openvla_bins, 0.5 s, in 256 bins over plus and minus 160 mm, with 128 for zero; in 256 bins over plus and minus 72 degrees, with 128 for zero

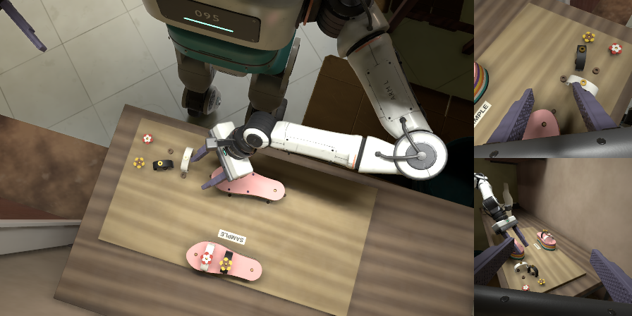R -463 -189 779, 65 76 5, -76 65 0, 128. L -91 36 973, -54 36 76, -39 -91 16, 65. Base. Camera 1072, -1 -16 -99

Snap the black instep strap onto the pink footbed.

128 128 128 128 128 128 255 89 121 126 128 118 73 130 128 128 128
